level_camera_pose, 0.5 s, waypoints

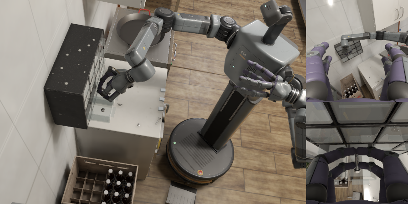R -102 1088 787, -69 72 8, 11 0 99, 0, tips 22 -10 155, 22 7 155, -22 12 156, -22 -13 155. L 480 815 715, -87 7 49, 48 34 81, 151, tips 22 88 176, 22 -88 176, -22 -88 176, -22 88 176. Camera 2448, 11 82 56, 99 -13 0
R475772447431572508511500599000t500500500i500500500m500500500r500500500 L620704429413507549548534581151t500500500i500500500m500500500r500500500

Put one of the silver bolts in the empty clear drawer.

R474771447431572508511500599029t500482501i500520501m500514501r500487501
